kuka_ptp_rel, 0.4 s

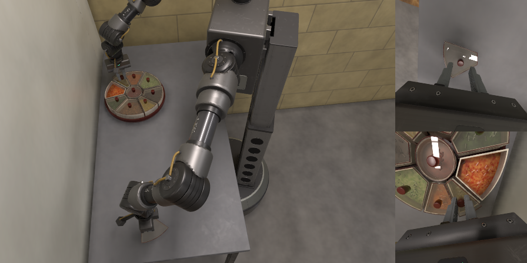R joints 84 -7 -128 53 -56 16 33, 597 -52 90, 0 0 -100, 84 55 0, 16. L joints 73 88 -120 98 -43 -6 -61, 264 624 67, 1 0 -100, 37 -93 0, 38. Torso joints 914. Base. Camera 7 934 1257, 11 -53 -84, -98 -19 0

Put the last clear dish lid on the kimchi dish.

R: PTP_REL {A1 -2.38, A2 -0.53, A3 1.20, A4 -3.65, A5 -0.93, A6 -0.77, A7 -2.79}
R: GRIP(0.3)
L: PTP_REL {A1 -4.61, A2 -4.13, A3 -2.42, A4 -4.28, A5 7.09, A6 1.25, A7 0.56}
